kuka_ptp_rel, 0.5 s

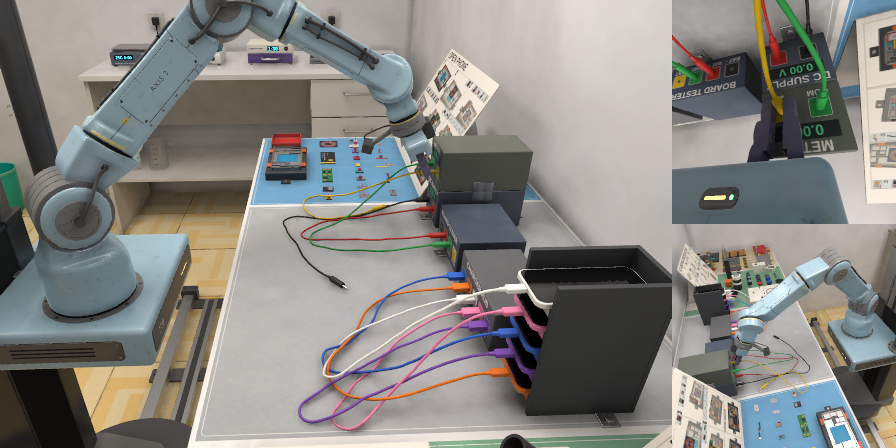R joints -34 41 -24 83 2 41 0, 684 201 126, 42 0 -91, 0 100 0, 9. Torso joints 489. Base. Camera 461 -761 532, 4 87 -48, 100 -4 0

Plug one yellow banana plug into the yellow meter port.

PTP_REL {A1 0.97, A2 1.44, A3 0.33, A4 -2.91, A5 -0.29, A6 1.85, A7 -0.79}
GRIP(0.0)
